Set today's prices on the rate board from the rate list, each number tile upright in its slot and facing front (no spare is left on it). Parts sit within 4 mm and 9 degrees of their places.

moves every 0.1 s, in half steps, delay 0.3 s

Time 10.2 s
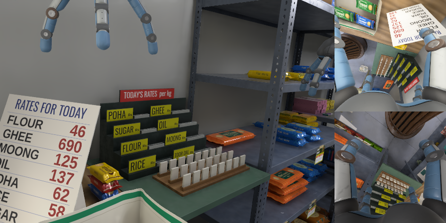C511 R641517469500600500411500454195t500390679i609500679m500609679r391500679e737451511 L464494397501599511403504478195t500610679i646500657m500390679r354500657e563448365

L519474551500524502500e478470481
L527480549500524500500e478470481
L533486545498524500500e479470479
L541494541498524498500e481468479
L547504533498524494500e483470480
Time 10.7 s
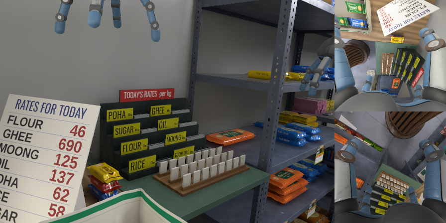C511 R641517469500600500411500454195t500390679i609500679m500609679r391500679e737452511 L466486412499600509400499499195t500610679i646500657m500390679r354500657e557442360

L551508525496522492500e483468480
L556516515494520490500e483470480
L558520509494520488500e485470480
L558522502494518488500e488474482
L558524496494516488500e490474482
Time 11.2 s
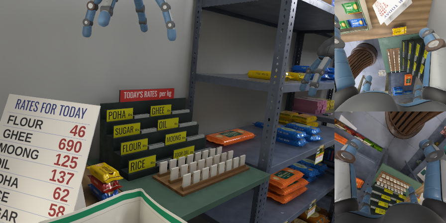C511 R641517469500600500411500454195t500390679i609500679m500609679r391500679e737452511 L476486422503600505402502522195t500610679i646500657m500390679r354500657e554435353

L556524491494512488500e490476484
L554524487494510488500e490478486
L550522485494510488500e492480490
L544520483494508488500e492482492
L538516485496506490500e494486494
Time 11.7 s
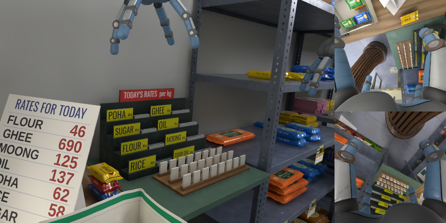C511 R641517469500600500411500454195t500390679i609500679m500609679r391500679e737452511 L492493422513599497408514537195t500610679i646500657m500390679r354500657e552428346

L532512487496504492500e496490496
L524506489498502494500e496494500
L516504490498502496500e496494502
hold
L504498498500500498500
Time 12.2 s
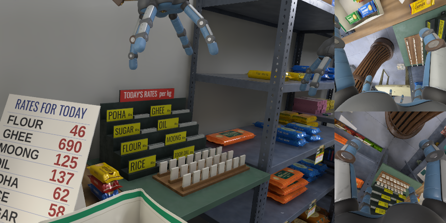C511 R641517469500600500411500454195t500390679i609500679m500609679r391500679e737451511 L503498418522597491412524542195t500610679i646500657m500390679r354500657e551424342

hold
L504498500
hold
hold
L518494514500506500500t500496500m500504500e486484510
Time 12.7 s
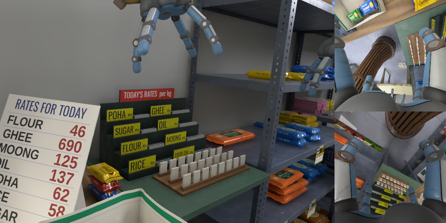C511 R641517469500600500411500454195t500390679i609500679m500609679r391500679e737451511 L504499417524596490413526542195t500610679i646500657m500390679r354500657e551423341

L533492531500514502500t500491500m500509500e478470513
L541492541498524502500t500488500m500512500e475474525
L543492545496532500500t500490500m500511500e471468535
L543492545496534498500t500493500m500511500e465458543
L543490545496534498500t500495500m500511500e471468545
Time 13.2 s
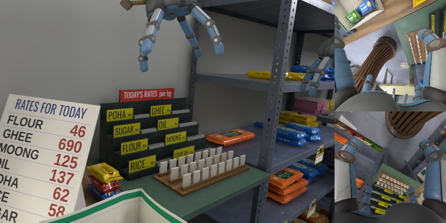C511 R641517469500600500411500454195t500390679i609500679m500609679r391500679e737452511 L508499422523597488417526549187t500603679i646500657m500397679r354500657e549420342

L545492545496534496500t500495500m500511500e479486549
L545492545496536496500t500494500m500511500e481488554
L545490543496536496500t500493500m500511500e474468559
L545490543496532496500t500492500m500512500e472458561
L539492541496524496500t500492500m500512500
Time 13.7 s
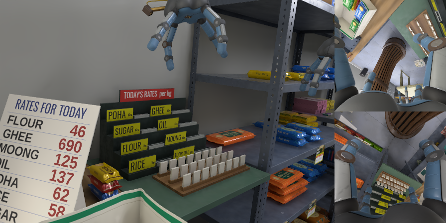C511 R641517469500600500411500454195t500390679i609500679m500609679r391500679e737452511 L519497435519595477437530572158t500592679i646500657m500414679r354500657e541413352

L533494535498514496500t500492500m500512500
L522496519500506498500t500492500m500512500
Lt500492500m500512500
Lt500492500m500512500
Lt500492500m500512500
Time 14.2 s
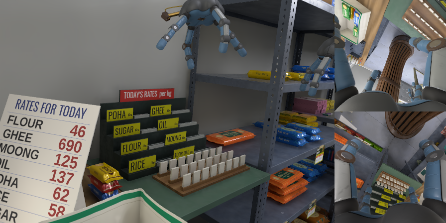C511 R641517469500600500411500454195t500390679i609500679m500609679r391500679e737452511 L529496445516594470457534583129t500580679i646500657m500431679r354500657e536406365

Lt500489500m500512500
Lt500488500m500513500
Lt500488500m500513500
Lt500487500m500513500
Lt500487500m500513500
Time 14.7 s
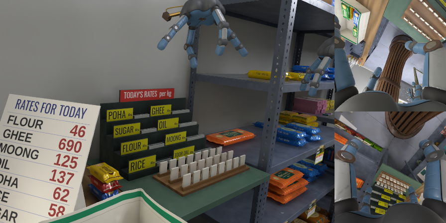C511 R641517469500600500411500454195t500390679i609500679m500609679r391500679e737452511 L529496445516594470457534584098t500566679i646500657m500448679r354500657e536407366

Lt500487500m500513500
Lt500487500m500513500
Lt500487499m500513499
Lt500487499m500513499
Lt500487500m500507500
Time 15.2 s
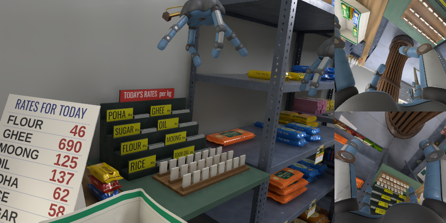C511 R641517469500600500411500454195t500390679i609500679m500609679r391500679e737452511 L529496445516594470457534584059t500546679i646500657m500467680r354500657e536407366

Lt500489500m500506500
Lt500489500
Lt500498499m500503498
R504506498e496506500 L504504498t500494497i497500503m500512494r503500503e498506508
R504518498e496518500 L504514498t500498500i500500501m500500499r500500501e498516508
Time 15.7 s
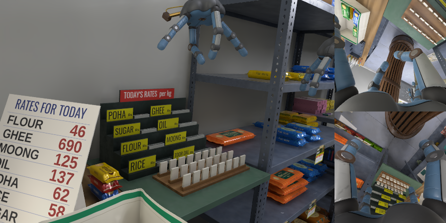C511 R641517469500600500411500454195t500390679i609500679m500609679r391500679e737452511 L529496445516594470457534584026t500526679i646500657m500481679r354500657e536407366

R504528500e496530500 L504526498m500498501e500530508
R502538500e496536500 L502538500t500499502i501500499r499500499e500540508
R502548500e498540498 L502548500t500501500m500498501e502546508
R504546498e498540498 L504546498t500493496i499500501m500510495r501500501e502546508
R504540498e498538500 L504538498t500487493i496500504m500519490r504500504e500542506
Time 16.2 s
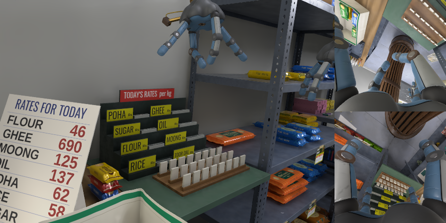C511 R641522469500600500411500454195t500390679i609500679m500609679r391500679e737455511 L529501445516594470457534584017t500521678i645500658m500484677r355500658e536410366

R504538500e496538502 L504536498t500500501i502500498m500498501r498500498e500540506
R504538500e496540502 L504536498t500501501i502500498m500500501r498500498e500540508
R502540500e496542500 L504538500t500502502i495500504m500496503r505500504e500542508
R502540498e496542500 L504540500t500502502i503500498m500493503r497500498e500542508
R504540498e496540500 L502540498t500502502e500544506
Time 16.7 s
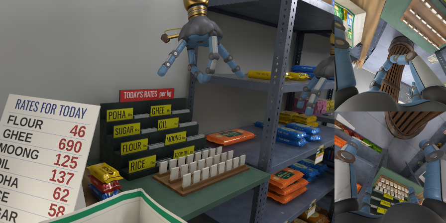C511 R641535469500600500411500454195t500390679i609500679m500609679r391500679e737466510 L529513445516594470457534584003t500515676i642500661m500492674r358500661e537422366

R504538500e496538502 L502536498m500493503e500542506
R502536500e496538502 L504534498e500540506
R502536498e496540500 L504536500e500540508
R504540498e498540500 L504538500e500542508
R504540498e498540500 L504538498e500542506
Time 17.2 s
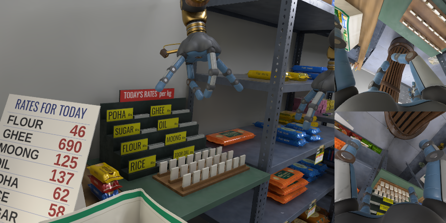C511 R641546469500600500411500454195t500390679i609500679m500609679r391500679e737478510 L529524445516594470457534584015t500518678i645500658m500483678r355500658e537433366

R502538500e496540500 L502536498e500540506
R502538500e496540500 L502538498e500540506
R504536498e496538502 L504536500e500540506
R504528498e496536504 L504528500e498536506
R502516500e496526504 L504514498e498524506
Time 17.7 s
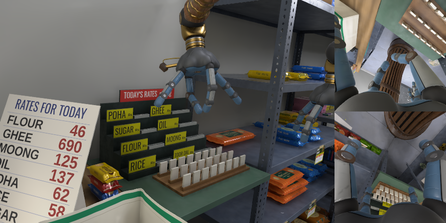C511 R641557469500600500411500454195t500390679i609500679m500609679r391500679e737489510 L529535445516594470457534584016t500518679i646500658m500482679r354500658e537444366

hold
R504500498 L502498498
hold
hold
hold
